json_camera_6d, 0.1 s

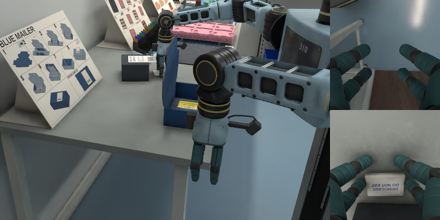R -4 -164 1537, -4 88 47, 16 47 -87, 25, tips 19 -23 129, 19 18 129, -19 35 131, -19 -35 131. L 85 120 741, -4 88 48, -23 46 -86, 36, tips 19 26 131, 19 -26 131, -19 -27 131, -19 26 131. Base. Camera 592, 4 -88 -47
{"right": {"position": [-0.004, -0.164, 1.537], "rotation": [0.986, -0.040, 0.160, 0.159, 0.470, -0.868], "gripper": 0.025, "thumb": [0.019, -0.023, 0.129], "index": [0.019, 0.018, 0.129], "middle": [-0.019, 0.035, 0.131], "ring": [-0.019, -0.035, 0.131]}, "left": {"position": [0.085, 0.120, 0.741], "rotation": [0.974, 0.140, -0.180, -0.225, 0.457, -0.861], "gripper": 0.036, "thumb": [0.019, 0.026, 0.131], "index": [0.019, -0.026, 0.131], "middle": [-0.019, -0.027, 0.131], "ring": [-0.019, 0.026, 0.131]}, "base": [0.000, 0.000, 0.000]}

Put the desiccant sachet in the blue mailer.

{"right": {"position": [0.012, -0.169, 1.538], "rotation": [0.986, -0.039, 0.160, 0.159, 0.470, -0.868], "gripper": 0.024, "thumb": [0.018, -0.023, 0.129], "index": [0.019, 0.018, 0.129], "middle": [-0.019, 0.025, 0.129], "ring": [-0.019, -0.025, 0.129]}, "left": {"position": [0.085, 0.120, 0.741], "rotation": [0.974, 0.140, -0.180, -0.225, 0.456, -0.861], "gripper": 0.036, "thumb": [0.019, 0.025, 0.130], "index": [0.019, -0.026, 0.131], "middle": [-0.019, -0.027, 0.131], "ring": [-0.019, 0.026, 0.131]}, "base": [0.000, 0.000, 0.000]}
